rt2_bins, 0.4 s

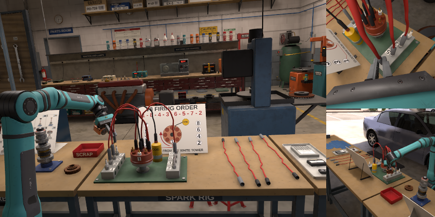R 639 -60 162, -22 -62 -76, -94 33 0, 11. Base. Camera -482 -851 598, 90 38 -22, 37 -92 -7

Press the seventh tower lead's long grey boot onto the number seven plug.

0 127 127 124 127 128 129 255 128 128 128
